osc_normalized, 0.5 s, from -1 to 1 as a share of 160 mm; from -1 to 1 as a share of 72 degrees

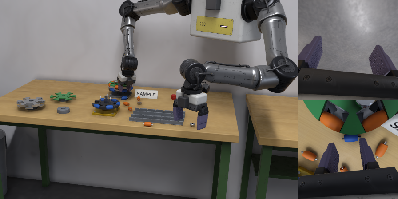R 198 -523 75, -9 -39 -92, -97 23 0, 43. L 563 289 210, 0 0 -100, 0 100 0, 94. Base. Camera 1429 1018 645, -65 -70 -31, -74 67 2

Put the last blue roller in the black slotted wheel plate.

[-0.017, -0.007, -0.077, -0.005, 0.000, -0.001, 0.09, 0.000, 0.000, 0.000, 0.000, 0.000, 0.000, -1.00, 0.000, 0.000, 0.000]
